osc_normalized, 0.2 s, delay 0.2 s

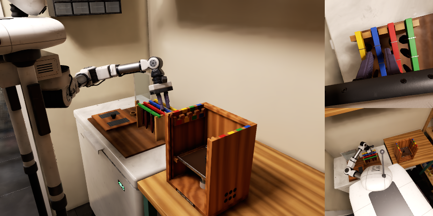R 720 -126 1008, -7 -35 -93, -98 18 0, 26. Base. Camera -124 -1018 1504, 63 68 -38, 73 -69 -3

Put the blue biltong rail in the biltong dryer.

[0.000, 0.000, 0.003, 0.000, 0.000, 0.000, 1.00, 0.000, 0.000, 0.000]
